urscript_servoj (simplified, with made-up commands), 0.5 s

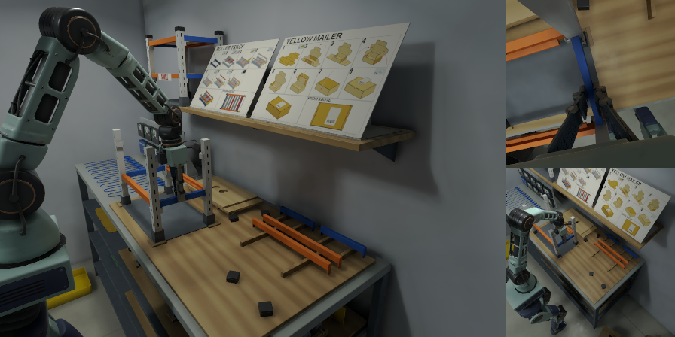R joints -3 22 19 113 -12 44 -151, 463 138 160, 6 0 -100, -1 -100 0, 13. Torso joints 407. Base. Camera 70 -777 568, 59 75 -30, 79 -62 1
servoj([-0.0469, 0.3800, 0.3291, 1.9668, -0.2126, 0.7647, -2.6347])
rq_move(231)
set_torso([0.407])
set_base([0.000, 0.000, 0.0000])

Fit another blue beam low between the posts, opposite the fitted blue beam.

servoj([-0.0469, 0.3823, 0.3289, 1.9681, -0.2133, 0.7610, -2.6342])
rq_move(203)
